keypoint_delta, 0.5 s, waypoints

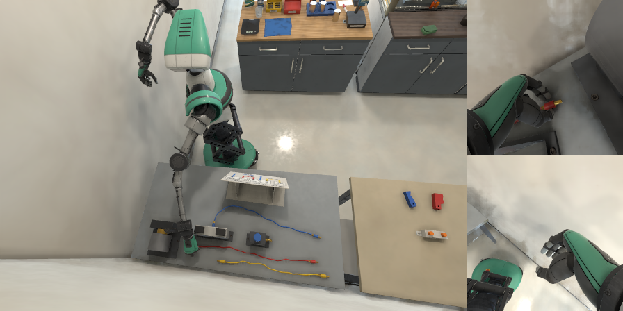R -595 942 947, 27 96 -8, -96 27 -7, 29, tips 15 25 124, 21 69 126, 4 69 125, -12 70 122, -28 72 109. L -394 1339 57, 0 100 7, -5 -7 100, 22, tips 15 -28 124, 24 -65 125, 7 -65 125, -10 -40 66, -21 -39 60. Base. Camera 1355, -10 90 42, 99 11 0

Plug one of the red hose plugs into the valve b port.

R500500500496501500504499500t500500500i500500500m500499500r500501500l500500500 L500500500501501488499499512t500495500i500508500m500508500r500500500l500500499 B500500500
